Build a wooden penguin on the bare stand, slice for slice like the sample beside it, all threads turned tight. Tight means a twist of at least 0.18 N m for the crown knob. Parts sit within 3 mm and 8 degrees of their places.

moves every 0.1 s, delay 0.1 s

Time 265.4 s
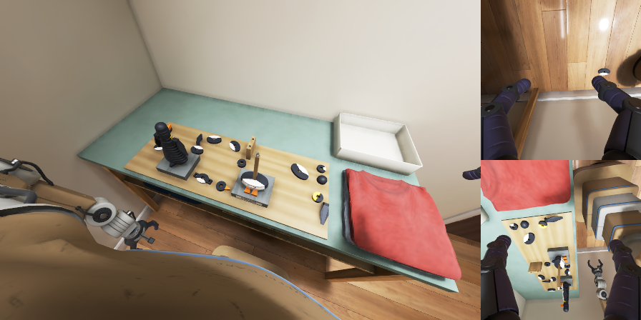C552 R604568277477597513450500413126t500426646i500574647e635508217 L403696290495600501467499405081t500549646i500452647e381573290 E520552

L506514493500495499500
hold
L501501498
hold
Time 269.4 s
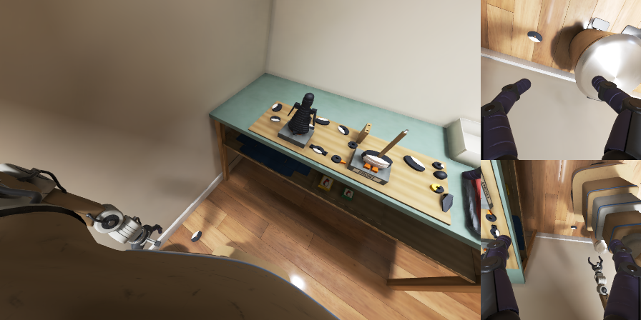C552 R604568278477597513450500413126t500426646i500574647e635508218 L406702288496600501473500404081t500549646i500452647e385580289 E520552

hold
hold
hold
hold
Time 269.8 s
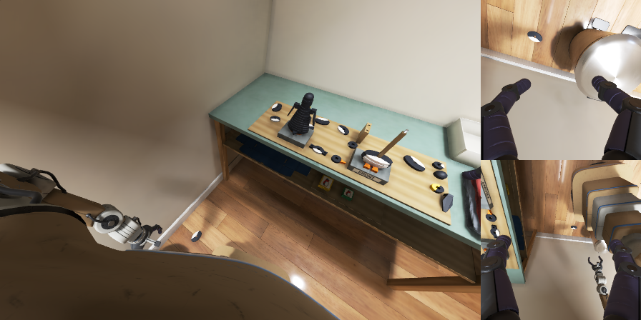C552 R604568277477597513450500413126t500426646i500574647e635508218 L406702288496600501473500404081t500549646i500452647e385580289 E520552

L501499504501508501500
L503499510501517503500
L505498516502526504500
L507498521504534505500
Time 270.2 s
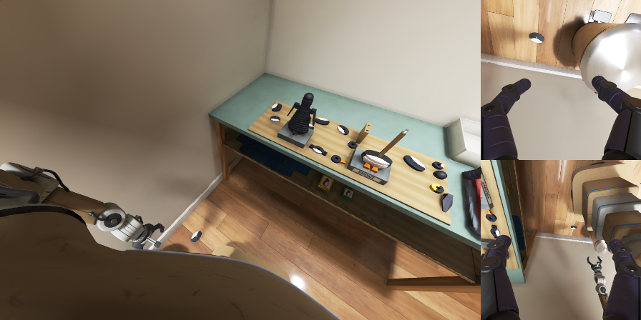C552 R604568277477597513450500413126t500426646i500574647e635508218 L406702291494600503458500409081t500549646i500452647e385580290 E520552

L507499524505540506500
L508499527506544506500e510501512
L508498527507545504500e508500511
L507498528508545503500e506499509
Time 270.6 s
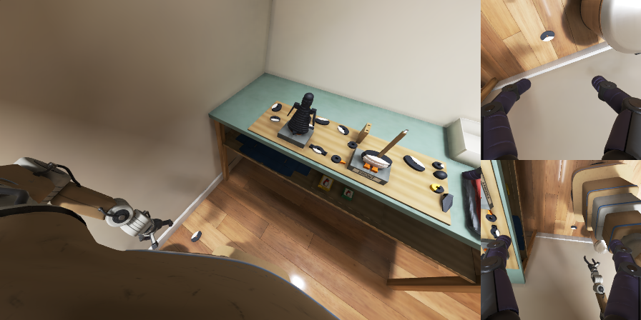C552 R604568277477597513450500413126t500426646i500574647e635508217 L410702302492599515413500450081t500549646i500452647e389581294 E520552

L506499527508544502500
L506498527509545501500
L506498526508544499500
L506498527508543498500
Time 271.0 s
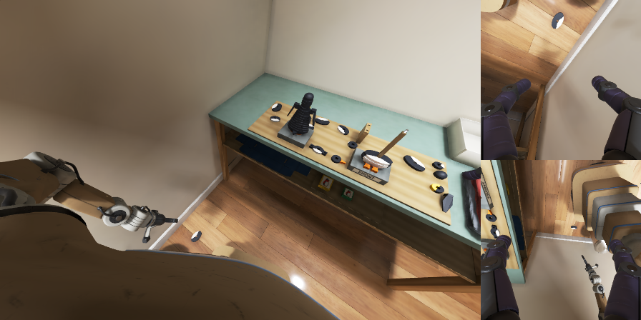C552 R604568277477597513450500413126t500426646i500574647e635508217 L412701314504596528401500514081t500549646i500452647e391580297 E520552

L504498523507537497500
L503498519506531497500
L503498513504522498500
L502499509502515498500e501502499
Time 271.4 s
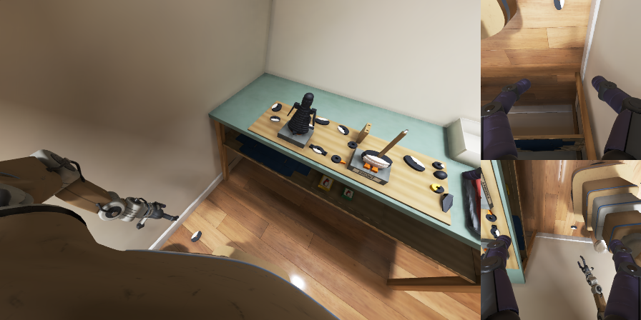C552 R604568277477597513450500413126t500426646i500574647e635508217 L415701324522593530420500561081t500549646i500452647e392580299 E520552

hold
hold
L501498499500500500500
hold
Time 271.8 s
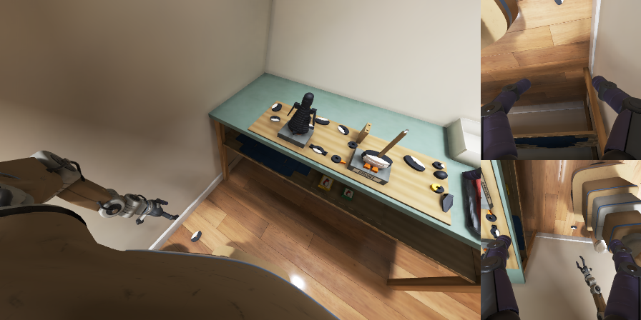C552 R604567277477597513450500413126t500426646i500574647e635508217 L415701325526592528426500568081t500549646i500452647e392581299 E520552

L500499500
R500501499 L500501499
R500504499e500504501 L500504499e498507496
R500509498e500509501 L500508499e495511494
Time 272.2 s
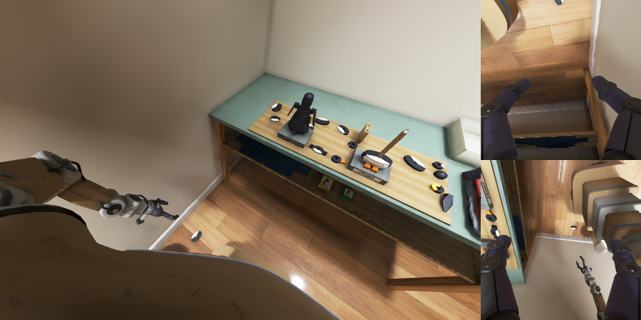C552 R604568277477597513450500413126t500426646i500574647e635508217 L415701325527592528427500568081t500549646i500452647e392581299 E520552

R500512498e500513501 L499512499e496514496
R500515499e500517501 L500515500e497518497
R500519499e500520502 L499519499e497521497
R500523499e501522502 L500522499e499524497
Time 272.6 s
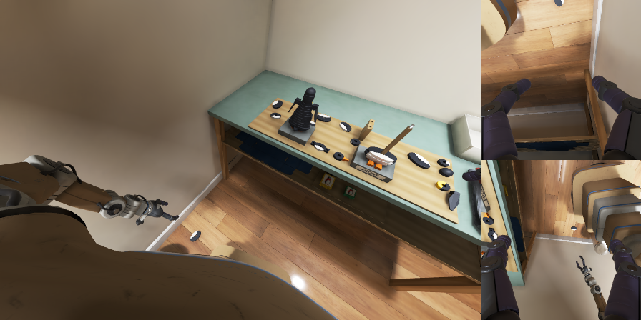C552 R604568277477597513450500413126t500426646i500574647e635507217 L415701325526592528427500568081t500549646i500452647e391580296 E520552

R500525499e502523501 L500525499e502527496
R500522499e501522501 L500522499e501524497
R500522499e501522502 L500521499e499523498
R500519499e500521502 L500519500e498521499
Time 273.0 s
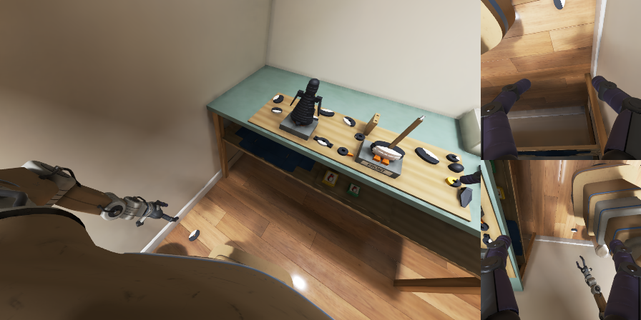C552 R603569276477597513450500413126t500426646i500574647e635508216 L415703324526592528427500568081t500549646i500452647e390582293 E520552

R500520498e500522502 L500520499e498522499
R500520499e500521502 L499519499e498521499
R499521499e501522502 L500521499e499522499
R500521499e501522502 L500521499e500523499
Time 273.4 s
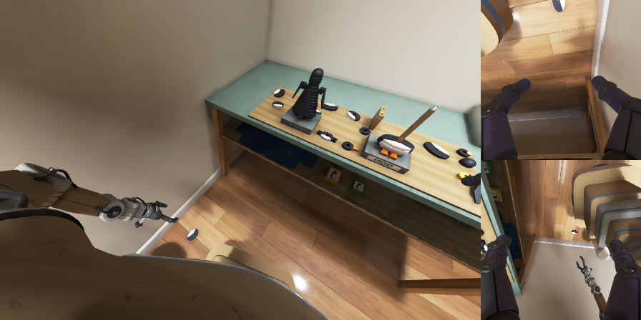C552 R603569275477597513450500413126t500426646i500574647e635508215 L414703322526592528427500568081t500549646i500452647e389582292 E520552

R500520499e501521502 L500520500e499522499
R500521499e501521502 L500520500e499522499
R500520499e501521502 L500520499e499521500
R500519499e500520502 L500518499e499520500
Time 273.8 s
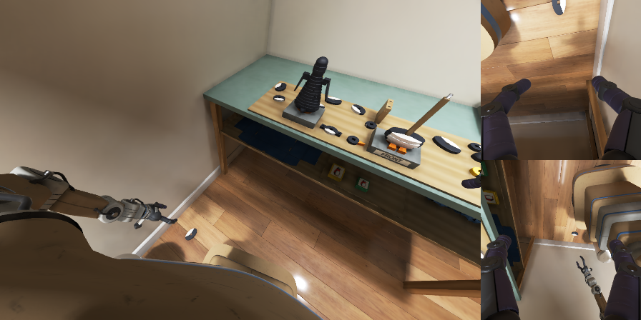C552 R603570274477597513450500413126t500426646i500574647e635508214 L414703321526592528427500568081t500549646i500452647e388582290 E520552

R500519498e501520502 L500519499e499520500
R500518499e501519502 L500518499e499520500
R500520499e501521503 L500520500e500522500
R500520499e501521503 L500520500e499521500
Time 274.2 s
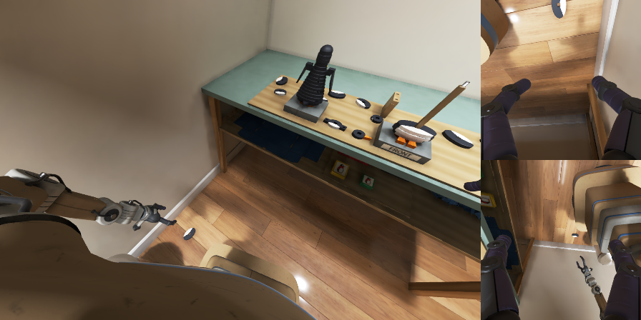C552 R602569272477597513450500413126t500426646i500574647e635508213 L413703320526592528427500568081t500549646i500452647e387582288 E520552

R500520499e501521502 L500520499e499522500
R500520499e501521502 L500519499e499521500
R499519499e501520503 L500518499e499520500
R500518499e501520503 L499518499e499519500
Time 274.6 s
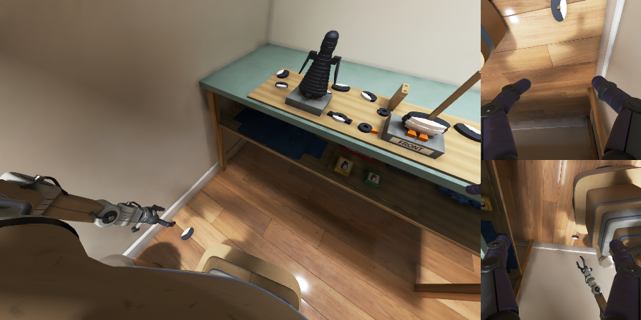C552 R601569270477597513450500413126t500426646i500574647e635509211 L413703318526592528427500568081t500549646i500452647e386582286 E520552

R500518499e501519502 L499518500e499520500
R500520499e501520502 L500519500e500521500
R500518499e501520502 L500518500e499520500
R500519499e501521503 L500519500e499521500
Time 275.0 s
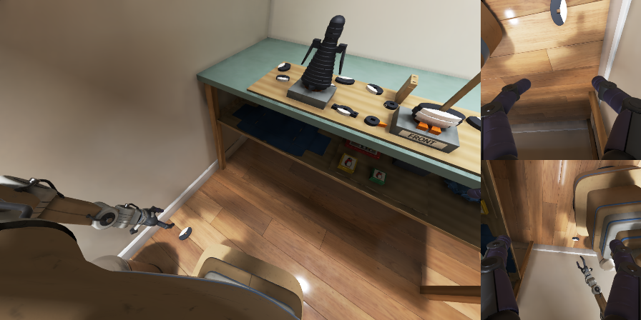C552 R601569268477597513450500413126t500426646i500574647e635509209 L412703316526592528427500568081t500549646i500452647e385582284 E520552

R500521499e501522503 L500520499e499522500
R500520499e501521502 L501520499e499522500
R500519498e501521502 L500519500e499521500
R500519498e501521502 L500519500e499521500
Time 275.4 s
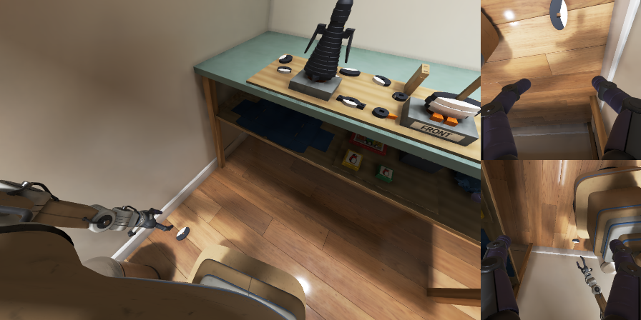C552 R600569266477597513450500413126t500426646i500574647e635509207 L411702313526592528427500568081t500549646i500452647e384582282 E520552

R499520499e501521503 L500519500e499521500
R499518499e501520503 L500518501e498520500
R500515499e500519502 L500515500e497518500
R500510499e500515502 L500510500e496513500
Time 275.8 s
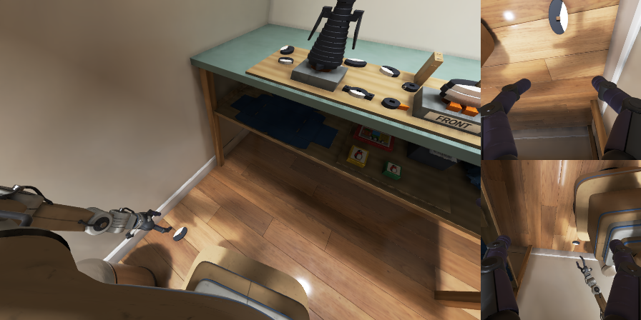C552 R599568263477597513450500413126t500426646i500574647e634509205 L410701311526592528427500568081t500549646i500452647e382581279 E520552

R500507499e500510502 L500507501e498510499
Le499506498
L500501500
L500499500
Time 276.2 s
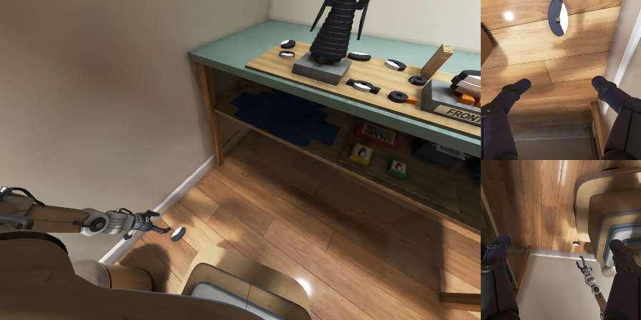C552 R598566262477597513450500413126t500426646i500574647e634509204 L410699310526592528427500568081t500549646i500452647e380581277 E520552

R500500499
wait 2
R500501499 L500501499
R500506499e501506502 L500506499e500508498
R500513499e501513503 L500512498e499515497
